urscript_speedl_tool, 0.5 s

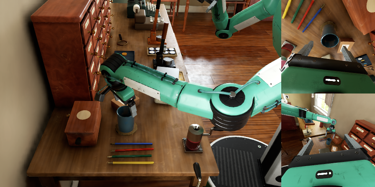R 242 268 996, -54 22 -81, -82 -37 44, 110. L -48 582 680, 14 97 22, -63 -8 78, 101. Camera 723, 1 61 79, 100 -2 0

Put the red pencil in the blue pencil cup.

speedl(in_tool([0.000, 0.000, 0.001, 0.00, 0.00, 0.00]), a=5) # right
rq_move(0) # right
speedl(in_tool([0.001, -0.084, 0.009, -0.06, 0.59, 0.38]), a=5) # left
rq_move(22) # left
